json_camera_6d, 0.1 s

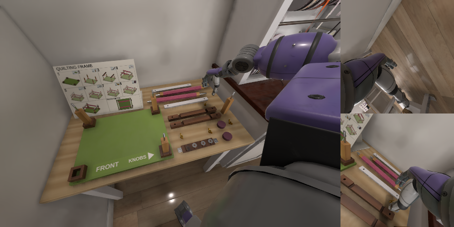R 204 -131 596, -1 64 77, -38 -71 59, 61, tips 15 9 125, 23 85 125, 6 85 126, -10 40 66. L -10 885 351, 92 31 25, 33 -94 -4, 96, tips 15 12 123, 21 -106 124, 4 -106 125, -13 -107 122. Base. Head -40 50. Camera 1323, 0 -65 -76
{"right": {"position": [0.204, -0.131, 0.596], "rotation": [-0.926, 0.285, -0.247, -0.378, -0.712, 0.592], "gripper": 0.061, "thumb": [0.015, 0.009, 0.125], "index": [0.023, 0.085, 0.125], "middle": [0.006, 0.085, 0.126], "ring": [-0.010, 0.040, 0.066]}, "left": {"position": [-0.010, 0.885, 0.351], "rotation": [-0.226, -0.125, 0.966, 0.332, -0.942, -0.044], "gripper": 0.096, "thumb": [0.015, 0.012, 0.123], "index": [0.021, -0.106, 0.124], "middle": [0.004, -0.106, 0.125], "ring": [-0.013, -0.107, 0.122]}, "base": [0.000, 0.000, 0.000], "head": [-0.700, 0.868]}

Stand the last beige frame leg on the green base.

{"right": {"position": [0.259, -0.132, 0.597], "rotation": [-0.916, 0.304, -0.263, -0.402, -0.704, 0.586], "gripper": 0.061, "thumb": [0.015, 0.009, 0.125], "index": [0.023, 0.085, 0.125], "middle": [0.006, 0.085, 0.126], "ring": [-0.010, 0.040, 0.066]}, "left": {"position": [-0.010, 0.884, 0.352], "rotation": [-0.225, -0.126, 0.966, 0.334, -0.941, -0.045], "gripper": 0.096, "thumb": [0.015, 0.012, 0.123], "index": [0.021, -0.106, 0.124], "middle": [0.004, -0.106, 0.125], "ring": [-0.013, -0.107, 0.122]}, "base": [0.000, 0.000, 0.000], "head": [-0.699, 0.868]}
